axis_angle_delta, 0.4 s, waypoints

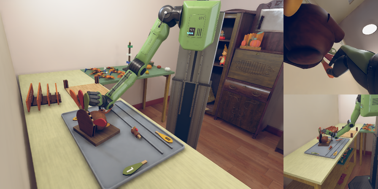R 559 -395 176, 85 -45 28, 28 82 50, 2, tips 15 35 124, 16 60 125, 7 43 72, -10 40 65. Base. Camera 1060 142 495, -85 -38 -37, -43 90 6

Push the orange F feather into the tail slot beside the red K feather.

position: 0.5 0.1 -0.5; rotation: 0.86 -0.33 -0.39 1.1; gripper: 0.4; thumb: 0.0 -0.2 0.1; index: 0.0 0.1 0.1; middle: 0.0 0.0 0.2; ring: 0.0 0.0 0.2
base: 0.0 0.0 0.0
